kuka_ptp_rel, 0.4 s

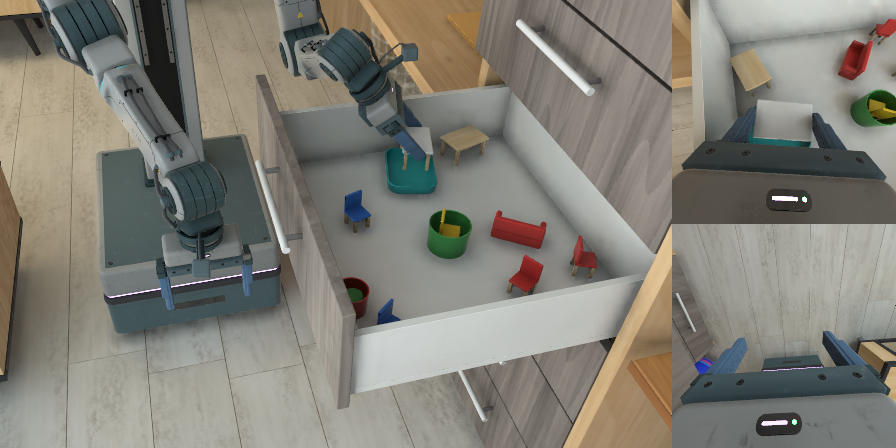R joints 56 -20 21 -11 -79 19, 732 18 643, 0 0 -100, 0 -100 0, 110. L joints 14 9 106 -31 -104 61, 548 421 750, 17 62 -76, 96 -27 0, 79. Torso joints 642. Camera 1474 -1 1448, -71 21 -67, 26 96 3

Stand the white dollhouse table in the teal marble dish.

R: PTP_REL {A1 -0.03, A2 0.00, A3 0.06, A4 0.00, A5 -0.03, A6 -0.02}
L: PTP_REL {A1 -0.08, A2 -0.26, A3 0.17, A4 -0.29, A5 -0.04, A6 -0.10}
L: GRIP(75.5)
